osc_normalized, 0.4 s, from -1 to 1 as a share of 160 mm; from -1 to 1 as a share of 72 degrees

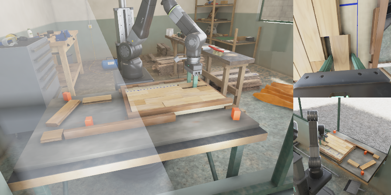R 441 262 843, 0 0 -100, -100 1 0, 59. Base. Camera 1297 -157 1226, -88 18 -43, 22 97 -5

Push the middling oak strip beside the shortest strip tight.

[-0.003, 0.004, 0.055, 0.000, -0.052, 0.000, -0.08, 0.000, 0.000, 0.000]
